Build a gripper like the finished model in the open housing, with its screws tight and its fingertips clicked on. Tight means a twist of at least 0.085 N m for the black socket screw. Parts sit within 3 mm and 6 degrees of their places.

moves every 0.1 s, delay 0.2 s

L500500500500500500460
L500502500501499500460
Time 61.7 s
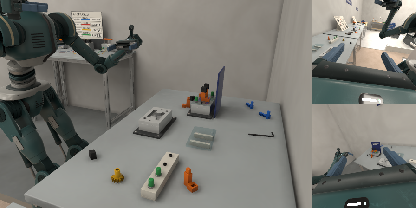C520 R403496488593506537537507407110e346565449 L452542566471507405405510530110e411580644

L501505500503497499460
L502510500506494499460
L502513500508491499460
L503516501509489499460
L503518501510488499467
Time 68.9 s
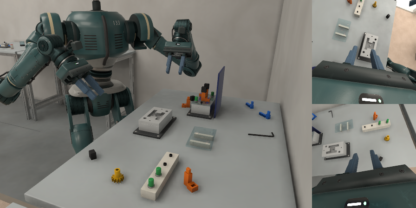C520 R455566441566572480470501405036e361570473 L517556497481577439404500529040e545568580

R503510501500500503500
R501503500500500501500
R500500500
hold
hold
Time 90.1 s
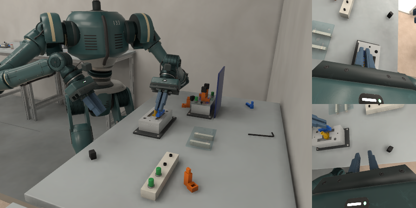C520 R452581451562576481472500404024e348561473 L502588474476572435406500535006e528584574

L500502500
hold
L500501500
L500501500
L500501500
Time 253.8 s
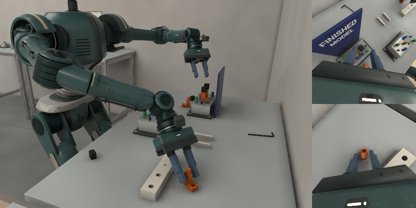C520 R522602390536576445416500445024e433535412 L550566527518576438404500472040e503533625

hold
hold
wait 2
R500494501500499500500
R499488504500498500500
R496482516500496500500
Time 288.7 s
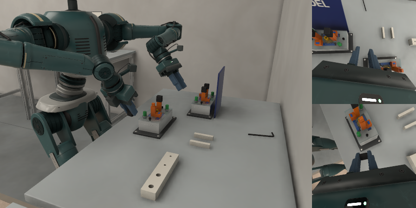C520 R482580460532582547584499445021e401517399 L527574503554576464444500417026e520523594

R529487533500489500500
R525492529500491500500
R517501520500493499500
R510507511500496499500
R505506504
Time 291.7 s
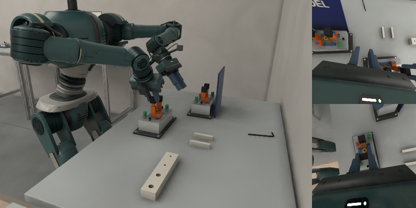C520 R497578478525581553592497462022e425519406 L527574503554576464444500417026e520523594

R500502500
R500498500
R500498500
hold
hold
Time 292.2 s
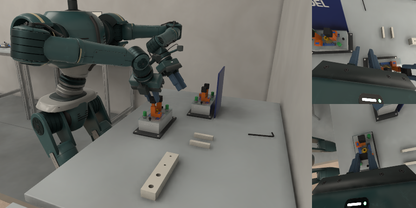C520 R497578478524581553592497462022e424518406 L527574503553576464444500417026e520524594

R500500499
hold
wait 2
R500501500
R500504500499500501500
R500506500
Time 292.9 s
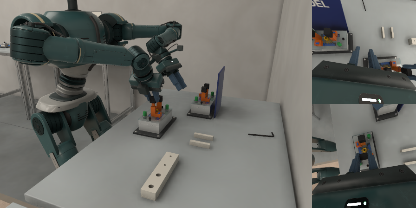C520 R497578478524581553592497462022e424518406 L527574503553576464444500417026e520523594

R500506500
R500506500
R500508500500501500500
R500509500
R500508500
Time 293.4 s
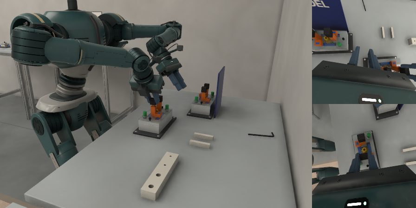C520 R497580478524582552592498461022e425519407 L527574503553576464444500417026e520523594

R500499500
R500499500
hold
hold
hold
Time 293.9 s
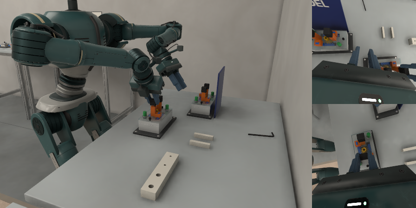C520 R497580478524582552592498461022e425519407 L527574503553576464444500417026e520524594

hold
R500501500
R500503500
R500506500
R500508500
R500510499
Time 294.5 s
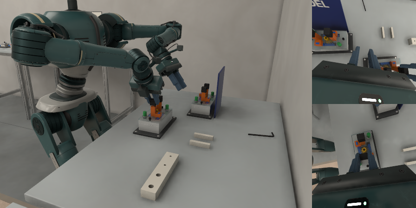C520 R497580478524582552592497461022e425520406 L527574503553576464444500417026e520523594

R500512499
R500510500
hold
hold
R500506500
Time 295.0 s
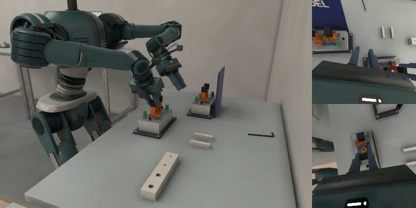C520 R497582478525581552592497461022e425520406 L527574503554576464444500417026e520524594

R500503500
hold
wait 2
R500500500500500500500
hold
hold
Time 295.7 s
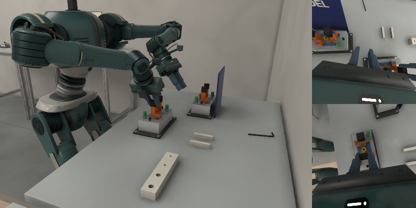C520 R498582478524582552592497461022e425520406 L527574503553576464444500417026e520524594

hold
R500500500500500500510
hold
hold
hold
hold
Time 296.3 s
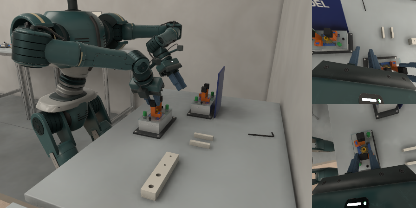C520 R498582478524582552592497461032e425520406 L527574503553576464444500417026e520523594

hold
R500498500
R500496500500500501500
R500490500
R500485498500501500500
R498483490501507500500
R495485482501513500500
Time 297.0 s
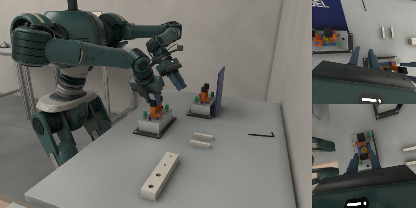C520 R497579478524582552592498461032e425519406 L527574503553576464444500417026e520523594

R494490475501516499500
R493495472501517499500
R493498471502517500500
R493500471502517500500
R493501470501516499500
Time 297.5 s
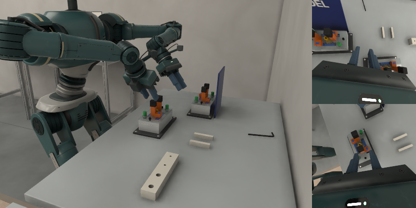C520 R495573466537581546579498439032e410515401 L527574503553576464444500417026e520524594

R492501470501516499500e472498495
R492501470501517499500e474496497
R492502470501517499500
R492502470501517499500
R492501470501517499500
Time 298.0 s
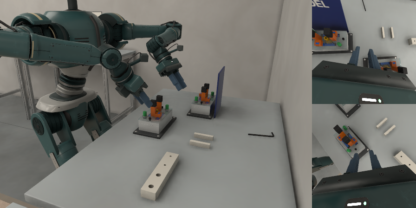C520 R491573450551579534556499417032e395515398 L527574503553576464444500417026e520524594

R493501472501515499500
R494502476500513499500
R495502482500510500500
R497501488500507500500
R499500494
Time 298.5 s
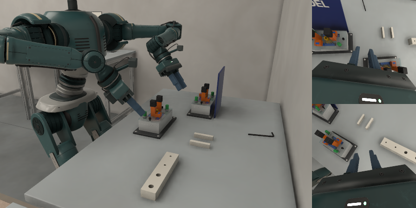C520 R487574435560577520532500405032e385517398 L527574503553576464444500417026e520524594

hold
hold
hold
R500500500
hold
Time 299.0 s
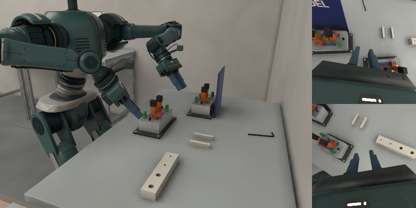C520 R487574433561577518528500404032e384517398 L527574503553576464444500417026e520524594

hold
hold
hold
hold
hold
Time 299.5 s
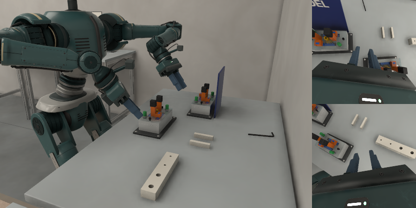C520 R487574433561577518528500404032e384517398 L527574503553576464444500417026e520524594

done
